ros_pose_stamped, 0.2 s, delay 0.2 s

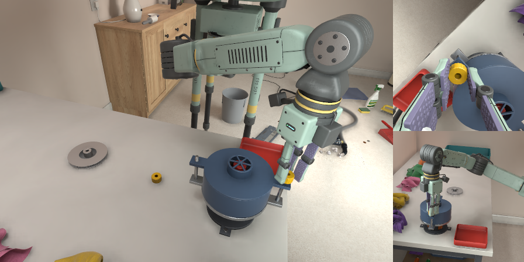R 734 257 159, 0 0 -100, 75 -66 0, 23. Base. Camera 1104 176 489, -77 -23 -59, -32 95 4
pose: {position: {x: 0.7342, y: 0.2569, z: 0.1585}, orientation: {x: 0.911, y: 0.412, z: 0.000, w: 0.001}}
gripper: {position: 0.0235}
base: {forward: 0.0000, left: 0.0000, turn_left: 0.000}

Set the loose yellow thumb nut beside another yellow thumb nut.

pose: {position: {x: 0.7331, y: 0.2551, z: 0.1759}, orientation: {x: 0.953, y: 0.302, z: 0.000, w: 0.001}}
gripper: {position: 0.0188}
base: {forward: 0.0001, left: 0.0000, turn_left: 0.000}
